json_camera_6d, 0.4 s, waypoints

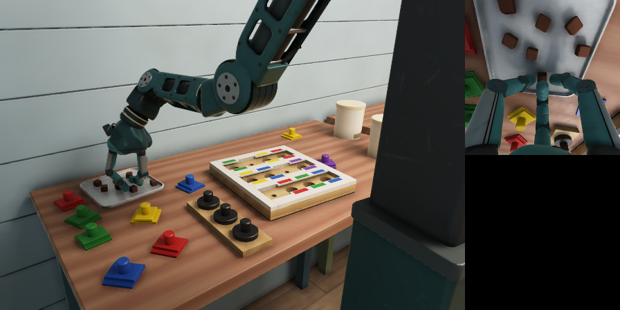R -236 71 856, 0 93 37, 94 -13 31, 19, tips 0 -22 152, 19 11 153, 9 -5 135. Base. Camera 411, 0 -93 -37
{"arm": {"position": [-0.236, 0.071, 0.856], "rotation": [-0.334, -0.349, 0.876, 0.942, -0.128, 0.309], "gripper": 0.019, "thumb": [0.000, -0.022, 0.152], "index": [0.019, 0.011, 0.153], "middle": [0.009, -0.005, 0.135]}, "base": [0.000, 0.000, 0.000]}

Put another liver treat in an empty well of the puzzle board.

{"arm": {"position": [-0.237, 0.077, 0.859], "rotation": [-0.334, -0.350, 0.875, 0.943, -0.127, 0.309], "gripper": 0.019, "thumb": [0.000, -0.022, 0.153], "index": [0.020, 0.011, 0.152], "middle": [0.009, -0.005, 0.135]}, "base": [0.000, 0.000, 0.000]}
